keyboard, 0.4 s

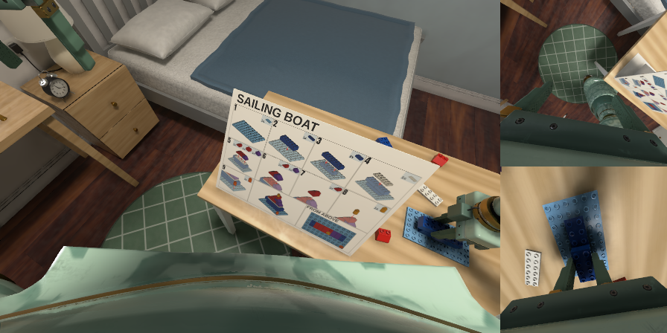R 495 519 91, 0 100 -1, -47 -1 -88, 31. L -311 184 283, 1 100 0, 100 -1 -5, 110. Base. Camera 565, 0 89 46, 100 0 0

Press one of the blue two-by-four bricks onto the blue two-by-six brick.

R> r1 x31
